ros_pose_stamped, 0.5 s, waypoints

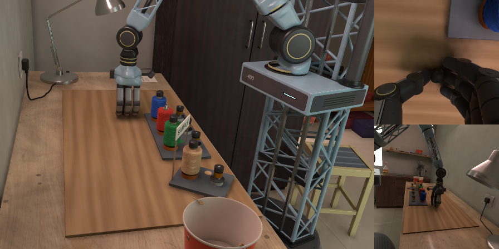R 581 -275 35, 1 0 -100, 29 96 0, 22, tips 0 -23 175, 30 19 177, 0 23 179, -30 18 177. Camera 1171 1009 623, -52 -75 -41, -85 52 11
pose: {position: {x: 0.5806, y: -0.2747, z: 0.0345}, orientation: {x: 0.146, y: 0.989, z: -0.002, w: 0.003}}
gripper: {position: 0.0221}
thumb: {thumb_x: 0.0000, thumb_y: -0.0228, thumb_z: 0.1754}
index: {index_x: 0.0303, index_y: 0.0193, index_z: 0.1769}
middle: {middle_x: 0.0000, middle_y: 0.0226, middle_z: 0.1787}
ring: {ring_x: -0.0303, ring_y: 0.0182, ring_z: 0.1771}

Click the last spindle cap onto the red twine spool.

pose: {position: {x: 0.5762, y: -0.2586, z: 0.1200}, orientation: {x: 0.146, y: 0.989, z: -0.002, w: 0.004}}
gripper: {position: 0.0074}
thumb: {thumb_x: 0.0000, thumb_y: -0.0184, thumb_z: 0.1740}
index: {index_x: 0.0303, index_y: 0.0194, index_z: 0.1767}
middle: {middle_x: 0.0000, middle_y: 0.0167, middle_z: 0.1768}
ring: {ring_x: -0.0303, ring_y: 0.0182, ring_z: 0.1769}
